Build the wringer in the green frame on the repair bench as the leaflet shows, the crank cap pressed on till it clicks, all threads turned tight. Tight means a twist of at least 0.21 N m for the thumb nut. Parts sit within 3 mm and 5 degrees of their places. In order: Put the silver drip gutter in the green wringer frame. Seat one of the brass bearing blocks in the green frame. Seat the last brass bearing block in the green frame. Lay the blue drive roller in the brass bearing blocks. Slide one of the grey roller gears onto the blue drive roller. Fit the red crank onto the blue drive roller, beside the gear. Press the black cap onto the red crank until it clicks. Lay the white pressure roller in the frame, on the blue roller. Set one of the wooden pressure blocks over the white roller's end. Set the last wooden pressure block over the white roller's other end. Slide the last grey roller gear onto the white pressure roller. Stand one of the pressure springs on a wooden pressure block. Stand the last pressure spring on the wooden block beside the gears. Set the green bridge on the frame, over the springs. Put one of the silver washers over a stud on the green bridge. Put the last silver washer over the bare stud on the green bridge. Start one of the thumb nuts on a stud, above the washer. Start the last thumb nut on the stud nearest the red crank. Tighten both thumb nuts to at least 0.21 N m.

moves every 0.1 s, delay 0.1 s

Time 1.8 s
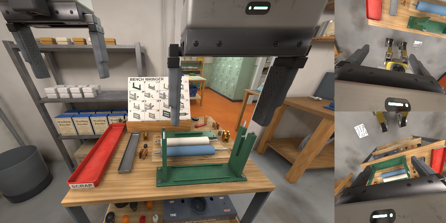C524 R516519279500600500400500501110e584477256 L453507302500600500600500499110e408477251 E500525

hold
R500497500 L500497500
R500491500e500491500 L500491500e500491500
R500483500e500482500 L500483500e500482500
R500477500e500477500 L500477500e500477500
R500473500e499477500 L500473500e502477501
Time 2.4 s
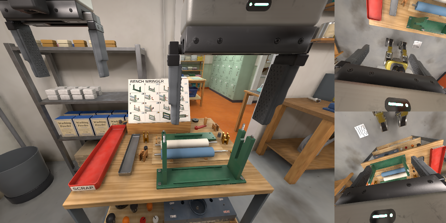C524 R516518279500600500400500501110e584477256 L453506302500600500600500499110e409476251 E500525

R500475500e499478500 L501475500e501478501
R500478500e500479500 L500479500e500479500
R500480500e500479500 L500480500e500479500
R500483500e501479500 L500482500e498480499
R500490500e501484500 L500490500e497485499
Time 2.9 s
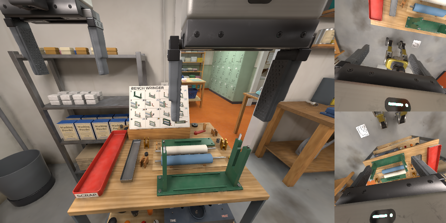C524 R516518279500600500400500501110e583477256 L453506302500600500600500499110e409476251 E500525

R500497500
hold
hold
hold
hold
hold
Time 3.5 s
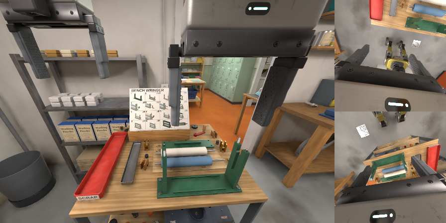C524 R516519279500600500400500501110e584477256 L453507302500600500600500499110e408477251 E500525

R497500499499501502500
R494501497498502504500
R490501495497503507500
R485501493495504510500
R481500492493505513500
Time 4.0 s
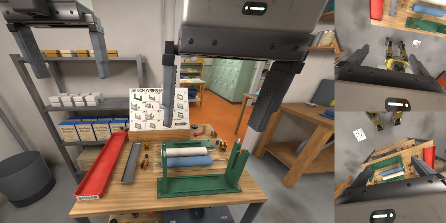C524 R513519278492600497400492504110e584478257 L453507302500600500600500499110e408477251 E500525

R478497490491507516500
R475494488489509518500
R473490487486511520500e511508503
R471485487484513522500
R470479488481515524500
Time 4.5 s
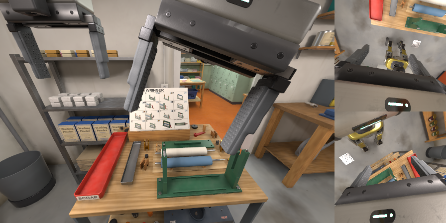C524 R498516271455587480412461528110e590483259 L453507302500600500600500499110e408477251 E500525

R470472489477517524500
R472465493474518525500
R476459499471520526500
R481454506467521525500
R487451514464522525500
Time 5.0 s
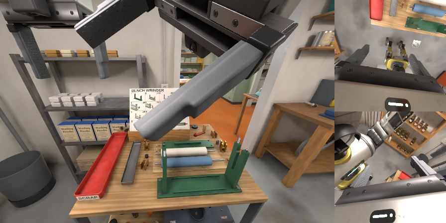C524 R485499268418548470447453571110e596489262 L453507302500600500600500499110e408477251 E500525

R494450523461522525500
R503452533458522525500
R511457542455522524500
R519465551453522523500
R526475557452522522500
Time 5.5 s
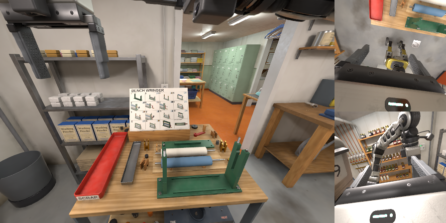C525 R486474285401490496495511599110e604499263 L453507302500600500600500499110e408477251 E500525

R533488560452522521500
R538500561454522521500
R541513558456522519500
R543524554457522518500e512515493
R545534547458522516500e511515493
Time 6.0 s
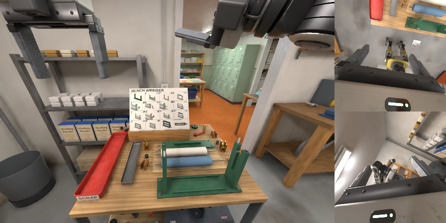C524 R508475319422476558508588546110e613510259 L453507302500600500600500499110e408477251 E500525

R546543539460522515500e510514493
R547548530462522513500e509513492
R546552521464522512500
R544555512465522511500
R541556504467522509500
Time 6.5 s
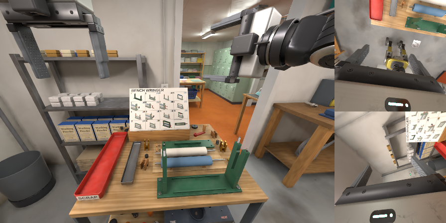C524 R533501333454514588487597478110e619517254 L453507302500600500600500499110e408477251 E500525

R539554496470520507500
R536550491473519505500
R534546486475518504500e504509495
R530540483478517502500
R527534482481515501500
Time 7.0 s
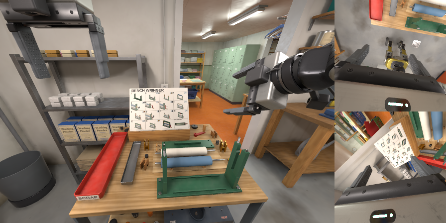C524 R552527327482553583463574444110e622522250 L453507302500600500600500499110e408477251 E500525

R523528482484513500500
R520523483486511499500
R517518485489510499500
R513514487491508499500
R509510490493506499500
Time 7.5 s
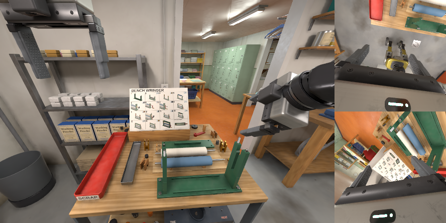C524 R562539319497572570451560437110e623523247 L453507302500600500600500499110e408477251 E500525

R506506494496503499500
R503503497
R501501499499501500500
hold
R500499501500500500500
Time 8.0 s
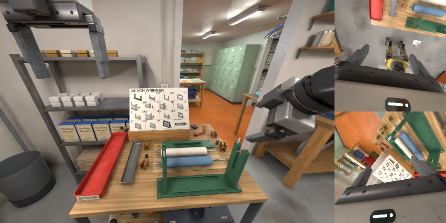C524 R563540317500575567449558436110e623523247 L453507302500600500600500499110e408477251 E500525

R500500500
hold
L502500500500500499500
L506502501500501497500
L511503502500502494500
L515504502501502491500
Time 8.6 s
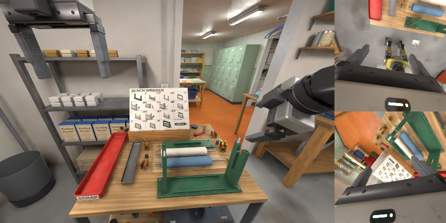C524 R563540317500574567450558436110e623523247 L454507302502600500600498499110e408477251 E500525

L520504503501502488500e495504501
L524504503501503485500e495504502
L529503503500503483500e494506504
L533500502500503480500e492507505
L536497501500502477500e491508505
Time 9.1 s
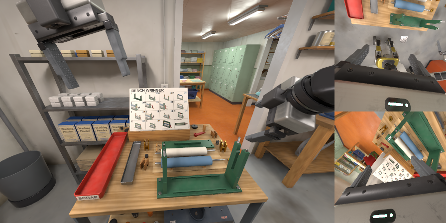C524 R563540317500574567450558436110e623523247 L468509304529596500596471494110e405480254 E500525

L538493501499501475500e490510505
L539487501499499473500e489511506
L538481501498497471500e488512505
L536476502496496469500e488513505
L532470504495494467500e487514505
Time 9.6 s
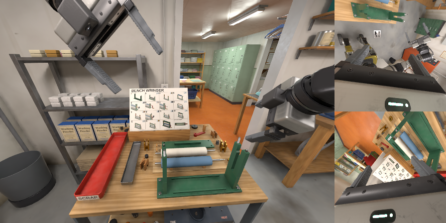C524 R563541317500574567450558436110e623523247 L488503304570571499571430496110e400486257 E500525

L527465508494492466500e486515505
L520461511491489466500e487516505
L512459516489487467500e487517504
L503460521488485467500e486518503
L494463527486483468500e486518503
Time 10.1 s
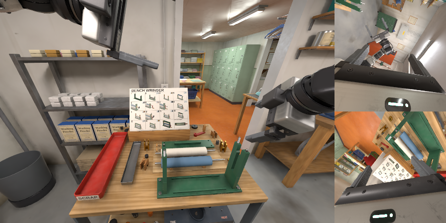C524 R563540317500574567450558436110e623523247 L499483310598519508517403518110e393494259 E500525

L484469532483481470500e487518502
L476476536481479472500e487519501
R500500500 L469486539479478474500e487519500
L464498540477477476500
L460510540475477479500
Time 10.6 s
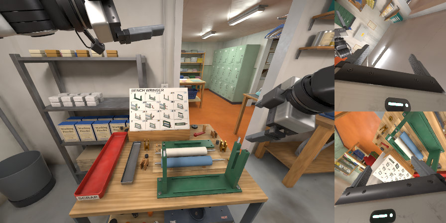C524 R563540317500574567450558436110e623523247 L488471328586478546457421544110e386503259 E500525

L457521537474477482500e489518498
L456532532473478485500e489520498
L456542526472478488500e490517496
L458548519472479490500e491515495
L461553511472480493500e492514495
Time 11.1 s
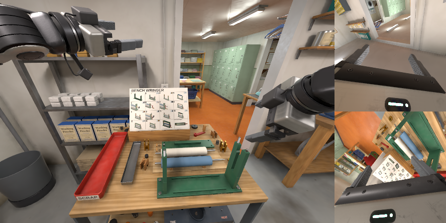C525 R563540317500574567450558436110e623523247 L465486345553491585419464546110e380512257 E500525

L463558504472482495500e492514494
L466558496472484497500e493512494
L469557489473485499500e493511494
L472554483474487500500e494511494
L475551478476488501500e495510494
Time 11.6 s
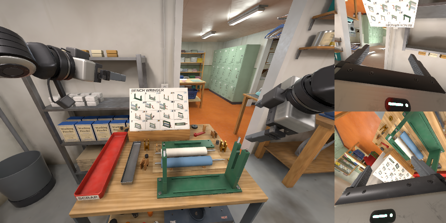C524 R563540317500574567450558436110e623523247 L447517344525534590405490531110e376520254 E500525

L477546475477490503500e496509495
L480540474479492503500
L483535474481493503500
L485530475483494503500
L487524477485495503500
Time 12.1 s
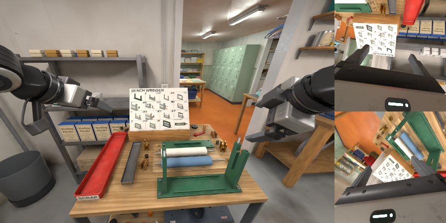C524 R563540317500574567450558436110e623523247 L436539331509567573402495517110e374523250 E500525

L489520480488496503500
L492515484491497503500
L495511488493498502500e499504500
L497506493495499501500e500504502
L498503497
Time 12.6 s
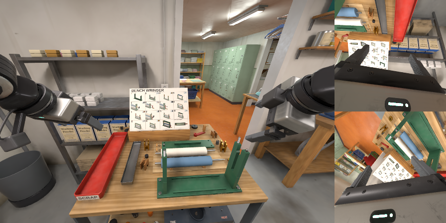C524 R563540317500574567450558436110e623523247 L431547322502579561401493513110e373525249 E500525

hold
hold
hold
B500500496
B500500485
B500500471
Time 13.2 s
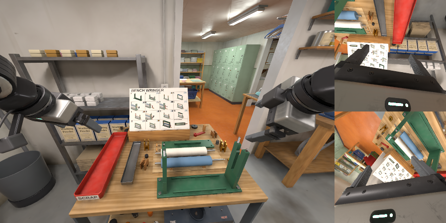C524 R563540317500574567450558436110e623523246 L431548321502580559401493513110e374525250 E500525

L501499500 B500500457
R501500500 L502499500 B500500445
R501500499 B500500435
L501500501 B500500429
R501500499 B500500427
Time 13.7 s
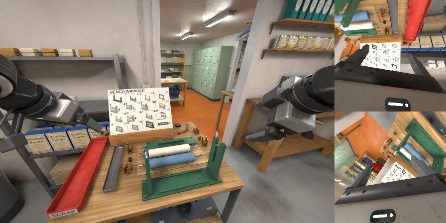C525 R564540317500574567450558436110e623523247 L431548321502580559401493513110e373525249 E500525

B500500428
B500500431
B500500437
B500500447
R499500501 B500500459
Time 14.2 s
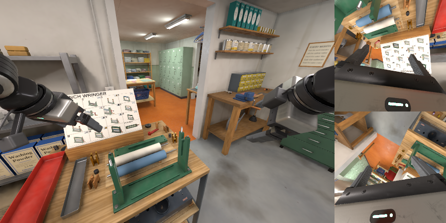C524 R564540317500574567450558436110e624523244 L431548322502580559401493513110e374525252 E500525

L499500499 B500500472
B500500487
R499500500 L498500499 B507500497
B522500501
B538500500
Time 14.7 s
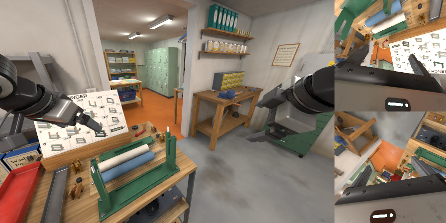C524 R563540317500574567450558436110e623523248 L431548321502580560401493513110e373525250 E500525

B547500500
B547500499
B539500499
B524500500
B508500504
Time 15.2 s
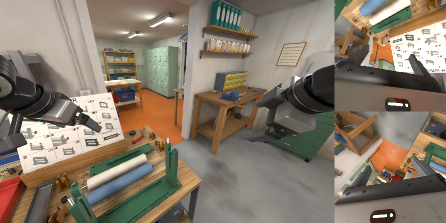C525 R563540317500575567450558436110e623523247 L431548321502581559401493513110e373525249 E500525

B499500517
B497500535
R498500501 B499500547
L499501501 B500500548
B500500536
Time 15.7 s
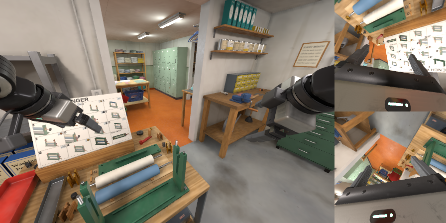C524 R563540317500574567450558436110e623523247 L430548321502580559401493513110e373525249 E500525

B500500518
R502500499 L502499500
hold
L500500501
hold
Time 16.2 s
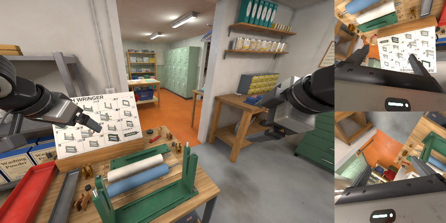C525 R563540317500574567450558436110e623523247 L431548321502580559401493513110e373525249 E500525

hold
hold
E501500
E516500
E540500
E561500
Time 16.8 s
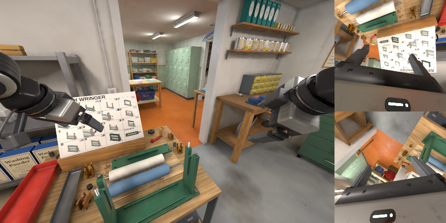C524 R569540313504574567446558439110e624523240 L436548325505580559402493519110e375525256 E503525

E564500
E546500
hold
hold
hold
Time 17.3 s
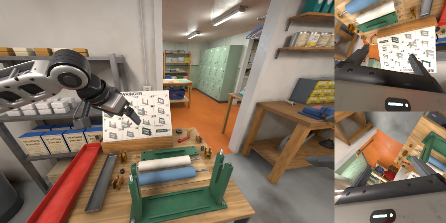C524 R588540295519574564434558453110e625523211 L461548336519580556409493540110e386525283 E516525

hold
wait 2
R507506488497500501500 L493511500496490494500
R514514475494500502500 L486522499491479487464
R520520464491500502500 L481529498488470482500
R523523458488500503500 L479531497486463480500
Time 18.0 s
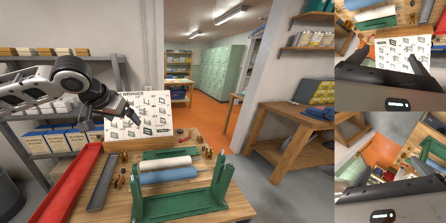C525 R591543289518577561433555450110e626526205 L459552336518582554404504527096e384527281 E517525

R522522461489500503500 L480532498485460480500
R518518468491500503500 L481530498485458480500
R513512478494501502500 L482528498485457481500
R508507487497501500500 L482526498486457483500
R503503494498500500500 L483526498486456484500
